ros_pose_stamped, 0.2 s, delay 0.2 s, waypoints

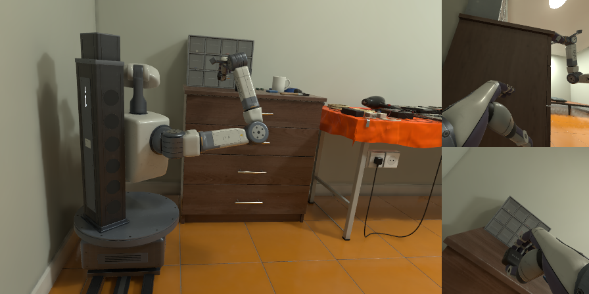R 473 -86 888, 40 57 -72, 41 59 70, 31, tips 15 23 125, 20 69 126, 4 69 125, -13 63 122, -28 64 109. L 408 275 450, 9 -95 -31, -69 16 -71, 96, tips 15 12 123, 21 -106 124, 4 -106 125, -13 -107 122, -28 -104 102. Base. Camera -658 -1102 921, 73 64 -26, 67 -74 7
right_pose: {position: {x: 0.4730, y: -0.0859, z: 0.8884}, orientation: {x: 0.275, y: 0.884, z: 0.360, w: 0.112}}
right_gripper: {position: 0.0311}
right_thumb: {thumb_x: 0.0152, thumb_y: 0.0227, thumb_z: 0.1245}
right_index: {index_x: 0.0205, index_y: 0.0687, index_z: 0.1258}
right_middle: {middle_x: 0.0036, middle_y: 0.0691, middle_z: 0.1251}
right_ring: {ring_x: -0.0127, ring_y: 0.0634, ring_z: 0.1221}
right_little: {little_x: -0.0277, little_y: 0.0644, little_z: 0.1091}
left_pose: {position: {x: 0.4077, y: 0.2747, z: 0.4503}, orientation: {x: 0.325, y: -0.740, z: 0.559, w: 0.184}}
left_gripper: {position: 0.0960}
left_thumb: {thumb_x: 0.0150, thumb_y: 0.0120, thumb_z: 0.1231}
left_index: {index_x: 0.0211, index_y: -0.1056, index_z: 0.1242}
left_middle: {middle_x: 0.0040, middle_y: -0.1062, middle_z: 0.1253}
left_ring: {ring_x: -0.0126, ring_y: -0.1069, ring_z: 0.1215}
left_little: {little_x: -0.0282, little_y: -0.1044, little_z: 0.1022}
base: {forward: 0.0000, left: 0.0000, turn_left: 0.000}

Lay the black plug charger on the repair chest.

right_pose: {position: {x: 0.4914, y: -0.0018, z: 0.8784}, orientation: {x: 0.289, y: 0.929, z: 0.220, w: 0.069}}
right_gripper: {position: 0.0170}
right_thumb: {thumb_x: 0.0164, thumb_y: 0.0433, thumb_z: 0.1190}
right_index: {index_x: 0.0201, index_y: 0.0556, index_z: 0.1226}
right_middle: {middle_x: 0.0039, middle_y: 0.0632, middle_z: 0.1231}
right_ring: {ring_x: -0.0125, ring_y: 0.0624, ring_z: 0.1218}
right_little: {little_x: -0.0277, little_y: 0.0641, little_z: 0.1092}
left_pose: {position: {x: 0.4075, y: 0.2750, z: 0.4505}, orientation: {x: 0.325, y: -0.740, z: 0.559, w: 0.184}}
base: {forward: -0.0004, left: -0.0004, turn_left: 0.000}
